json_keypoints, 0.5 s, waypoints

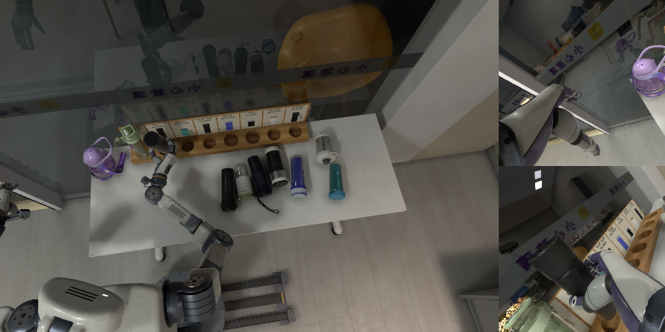R 693 -80 943, 94 33 -5, 33 -93 16, 55, tips 15 12 125, 21 81 125, 4 83 125, -12 83 121, -27 78 110. L 480 400 1050, 20 10 -97, -95 -24 -22, 96, tips 15 12 123, 21 -106 124, 4 -106 125, -13 -107 122, -28 -104 102. Base. Camera 70 -374 2177, 35 -5 -93, -14 -99 0
{"right": {"points": [579.7, -119.7, 949.0, 680.4, -45.3, 936.6, 705.4, -115.5, 948.4], "thumb": [14.6, 11.7, 124.6], "index": [21.2, 81.4, 125.5], "middle": [4.1, 82.8, 125.3], "ring": [-12.4, 82.6, 121.5], "little": [-27.3, 77.8, 109.5]}, "left": {"points": [455.7, 387.8, 1167.1, 424.8, 386.4, 1037.4, 534.5, 414.3, 1062.9], "thumb": [15.1, 12.0, 123.1], "index": [21.1, -105.7, 124.2], "middle": [4.0, -106.2, 125.3], "ring": [-12.5, -106.9, 121.6], "little": [-28.1, -104.4, 102.2]}, "base": [0.0, 0.0, 0.000]}

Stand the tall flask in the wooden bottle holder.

{"right": {"points": [592.8, -99.9, 939.4, 702.2, -42.3, 932.6, 716.6, -101.4, 936.6], "thumb": [16.3, 48.8, 115.7], "index": [20.1, 61.8, 122.5], "middle": [3.8, 70.9, 123.0], "ring": [-12.3, 78.0, 121.0], "little": [-27.3, 77.6, 109.5]}, "left": {"points": [455.9, 386.5, 1166.7, 425.1, 385.0, 1037.0, 534.8, 412.9, 1062.5]}}
